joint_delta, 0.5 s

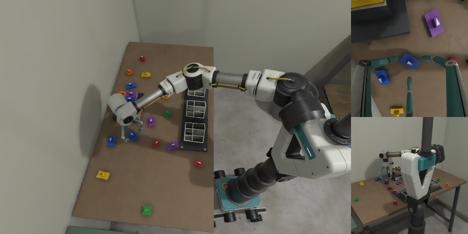R joints 73 35 -82 62 78 -82 -100, 700 -328 917, -1 0 -100, -60 80 1, 77, tips 0 -45 199, 39 22 199, -39 23 199. Torso joints 473. Base. Camera 503 196 1946, -6 -50 -86, -99 12 0

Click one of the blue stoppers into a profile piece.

R485491496487488519504458t500522500i481489500m519489500 B500500500
